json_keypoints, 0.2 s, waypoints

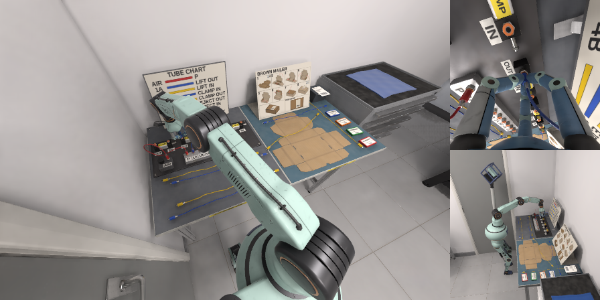R 673 221 74, 13 -12 -98, 70 -69 18, 5, tips 0 -10 144, 9 6 145, -8 6 145. Base. Head -20 53. Camera 37 184 709, 57 -21 -80, -34 -94 0
{"arm": {"points": [656.7, 235.0, 192.2, 663.9, 229.3, 71.9, 681.2, 212.1, 76.3], "thumb": [0.0, -10.1, 144.3], "index": [9.2, 6.3, 145.3], "middle": [-8.2, 5.7, 144.8]}, "base": [0.0, 0.0, 0.000], "head": [-0.350, 0.926]}

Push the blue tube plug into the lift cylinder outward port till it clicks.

{"arm": {"points": [657.2, 234.9, 180.6, 652.8, 239.9, 57.6, 692.2, 201.0, 67.4], "thumb": [0.0, 17.6, 124.0], "index": [-26.6, -15.9, 109.5], "middle": [26.7, -15.5, 110.0]}, "base": [0.1, 0.0, 0.000]}
